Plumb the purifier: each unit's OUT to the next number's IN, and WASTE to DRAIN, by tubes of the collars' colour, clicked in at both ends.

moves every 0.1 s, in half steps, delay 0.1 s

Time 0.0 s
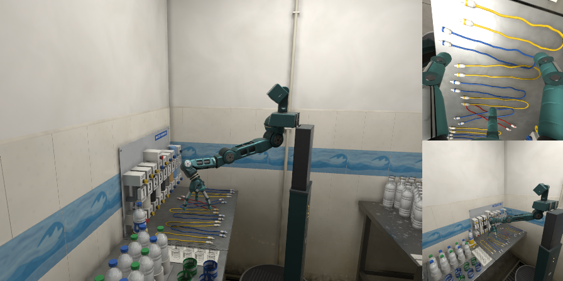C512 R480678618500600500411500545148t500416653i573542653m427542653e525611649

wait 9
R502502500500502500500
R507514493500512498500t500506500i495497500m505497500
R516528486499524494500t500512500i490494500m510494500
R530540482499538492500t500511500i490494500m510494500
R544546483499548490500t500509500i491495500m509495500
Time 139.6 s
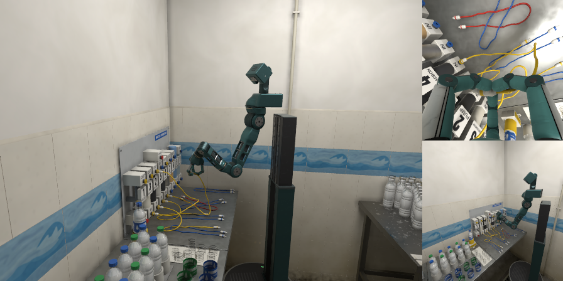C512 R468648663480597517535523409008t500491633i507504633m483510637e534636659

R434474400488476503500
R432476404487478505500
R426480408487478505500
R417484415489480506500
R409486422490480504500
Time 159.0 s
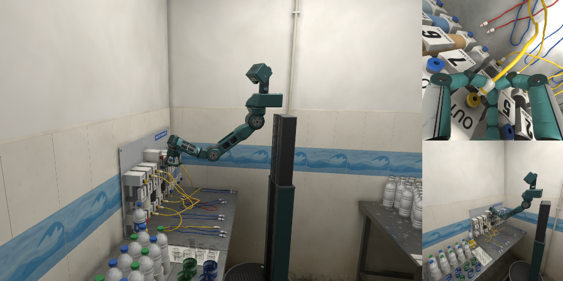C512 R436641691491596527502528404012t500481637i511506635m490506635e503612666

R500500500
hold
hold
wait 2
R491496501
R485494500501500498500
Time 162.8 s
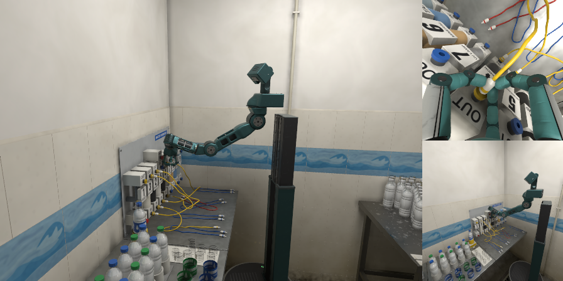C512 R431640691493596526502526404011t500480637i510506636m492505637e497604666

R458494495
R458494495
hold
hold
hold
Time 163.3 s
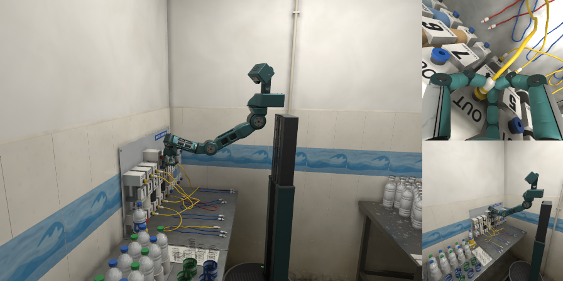C512 R430640691493596525502526403011t500480637i510506636m492504637e497603666

R470494494
R479494493
R489494491504498500500
R496494490
R498494490
hold
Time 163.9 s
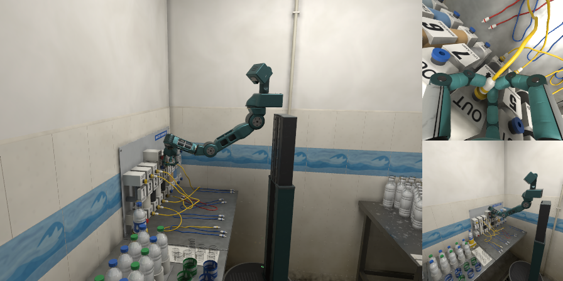C512 R430640691492596526501526404010t500480637i510506636m492505637e498606666

hold
R498496495502498501500t500518489i485491486m514492485
R498498499500500500500t500506497i494497496m506497496
R500498500t500499500i501500500m500500501
R499498502t500499500m499501500
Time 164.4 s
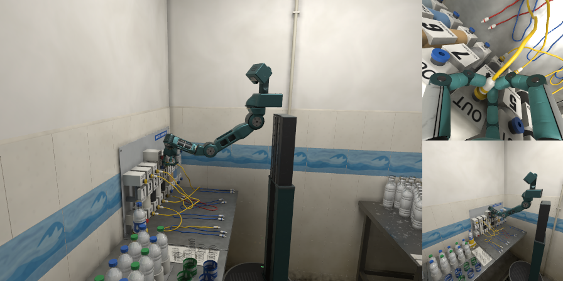C512 R430640691493596526501526403011t500479637i510506636m492505637e498606666

Rt500499500i502501500m498501500
R500498504t500498499m498501499
R503498503t500495499i507504499m493504499
R506498502i509505500m488507499
Rt500499500i507504501m488507499
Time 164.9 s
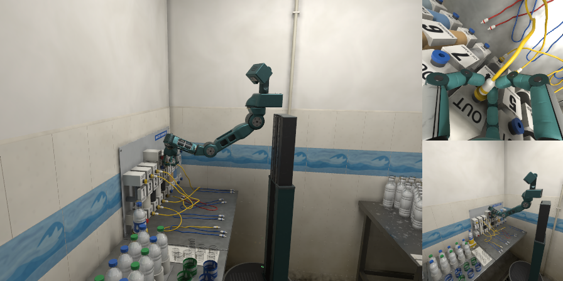C512 R431640692493596526500526403021t500474637i515508636m488507636e499607667

Rt500503500i503502501m489506500
Rt500505500m490506501
hold
R492494494501498503500t500504500i498499500m495503502
Rt500506500i496498500m497502502
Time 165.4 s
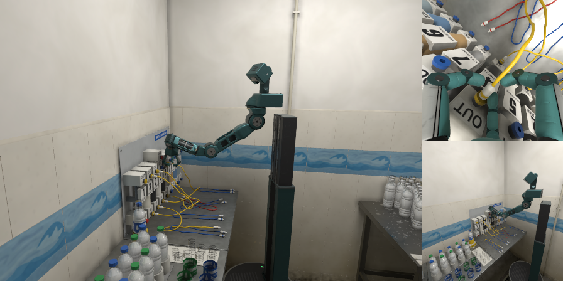C512 R433640693494596526500526403027t500478637i519511636m482511634e499607667

R492494494i496498500m498501502
Rt500504500i495497500
Rt500499500i495497500
R493496495t500499499i495497499
Ri494497499
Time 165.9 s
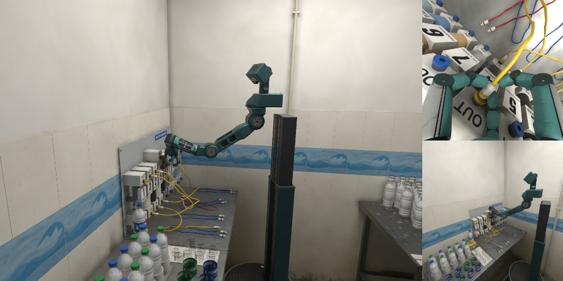C512 R432640692493596526500526403020t500482637i515509638m483510635e499607667

Ri494497499
Ri497498499
Rt500507496i490495492m508496496
Rt500513491i483490484m516491489
Rt500518488i477487478m521488483
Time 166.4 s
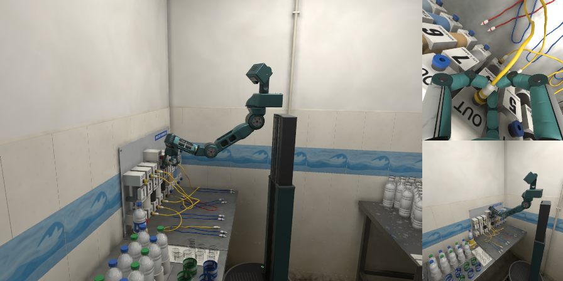C512 R432640692493596526500526403014t500483636i510506635m485509635e499607667

hold
Ri481489482
R494496498t500518488m519489484
R495496496i481489483
R495498496
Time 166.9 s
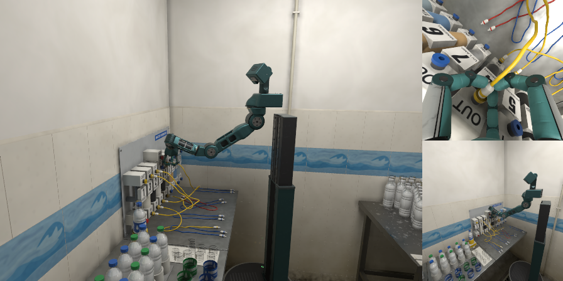C512 R432640692492596526501526403011t500483636i508505634m487507634e499608667

R495498496
R493498495
hold
hold
hold
R495498496
